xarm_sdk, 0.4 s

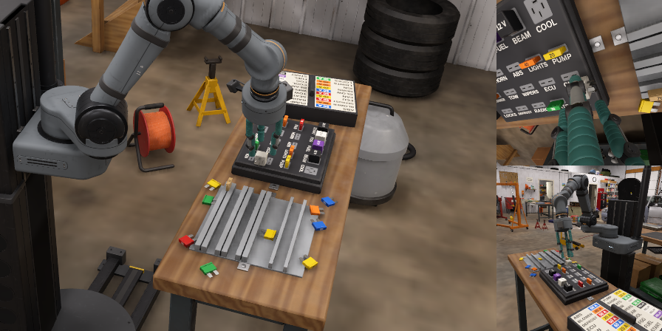R 510 75 92, 6 36 -93, 20 -92 -34, 44. Base. Camera 499 -1274 927, -1 83 -55, 99 8 11
arm.set_servo_cartesian([510.3, 75.0, 92.3, -160.0, -7.3, 9.5])
arm.set_gripper_position(290)
base.move(0.0, 0.0, 0.0)

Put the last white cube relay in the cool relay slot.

arm.set_servo_cartesian([511.2, 87.7, 96.6, -175.7, -7.4, 50.8])
base.move(0.0, 0.1, 0.0)
